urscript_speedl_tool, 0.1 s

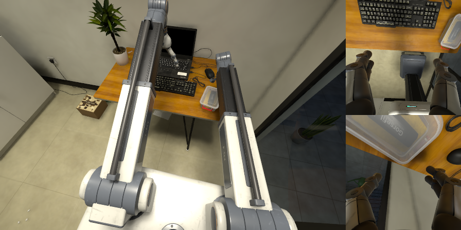R 322 684 663, 33 93 18, -34 -6 94, 95, tips 0 -56 145, 12 56 147, -12 56 146. L -53 488 635, 0 100 0, 97 0 -22, 126, tips 0 75 145, 12 -74 147, -12 -74 147. Camera 791, 0 84 55, 100 0 0

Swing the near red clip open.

speedl(in_tool([0.204, -0.028, -0.105, -0.14, 0.12, 0.07]), a=5) # right
rq_move(63) # right
set_thumb([0.000, 0.000, 0.000]) # right
set_index([0.000, 0.000, 0.000]) # right
set_middle([0.000, 0.000, 0.000]) # right
speedl(in_tool([0.000, 0.000, 0.000, 0.00, 0.00, 0.00]), a=5) # left
rq_move(0) # left
set_thumb([0.000, 0.000, 0.000]) # left
set_index([0.000, 0.000, 0.000]) # left
set_middle([0.000, 0.000, 0.000]) # left
